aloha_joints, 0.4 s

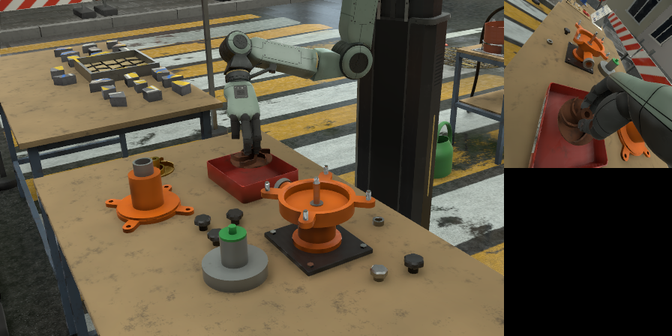R joints 31 1 107 36 -97 -69, 478 -92 884, 0 0 -100, 68 73 0, 22, tips 20 36 148, 31 76 150, 8 77 150, -13 52 67. Torso joints 734. Base. Camera 1483 853 1440, -66 -62 -41, -67 74 -5
[0.538, 0.017, 1.874, 0.635, -1.698, -1.209, 0.19, 0.020, 0.036, 0.148, 0.031, 0.076, 0.150, 0.008, 0.077, 0.150, -0.013, 0.052, 0.067, 0.734, 0.000, 0.000, 0.000]

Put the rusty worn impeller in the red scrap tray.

[0.530, 0.026, 1.840, 0.630, -1.673, -1.218, 0.06, 0.023, 0.065, 0.138, 0.028, 0.061, 0.145, 0.007, 0.062, 0.144, -0.013, 0.052, 0.067, 0.734, 0.000, 0.000, 0.000]
